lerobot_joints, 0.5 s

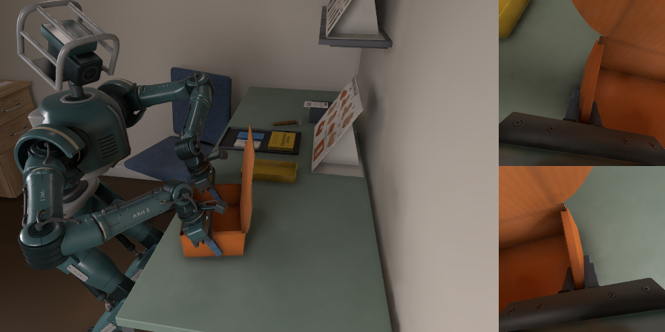R joints 76 63 -79 112 67 -71 41, 505 -267 803, 43 8 -90, 18 -98 0, 9. L joints 104 4 -111 98 77 -75 108, 460 -32 800, 42 8 -90, 19 -98 0, 9. Torso joints 245. Base. Camera 693 -1021 1506, -12 86 -50, 99 13 0
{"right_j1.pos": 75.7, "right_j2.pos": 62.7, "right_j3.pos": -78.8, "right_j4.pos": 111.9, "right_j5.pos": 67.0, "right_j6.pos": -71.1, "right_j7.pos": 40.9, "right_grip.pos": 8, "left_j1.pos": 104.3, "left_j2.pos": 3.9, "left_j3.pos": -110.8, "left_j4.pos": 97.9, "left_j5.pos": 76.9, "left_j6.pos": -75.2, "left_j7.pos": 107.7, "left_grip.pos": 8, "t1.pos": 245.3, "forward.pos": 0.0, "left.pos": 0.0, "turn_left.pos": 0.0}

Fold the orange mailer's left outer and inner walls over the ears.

{"right_j1.pos": 82.9, "right_j2.pos": 64.2, "right_j3.pos": -73.9, "right_j4.pos": 114.9, "right_j5.pos": 77.8, "right_j6.pos": -83.9, "right_j7.pos": 39.9, "right_grip.pos": 23, "left_j1.pos": 110.8, "left_j2.pos": 6.2, "left_j3.pos": -103.4, "left_j4.pos": 100.8, "left_j5.pos": 87.5, "left_j6.pos": -80.7, "left_j7.pos": 104.5, "left_grip.pos": 24, "t1.pos": 244.1, "forward.pos": 0.2, "left.pos": 0.0, "turn_left.pos": 0.0}
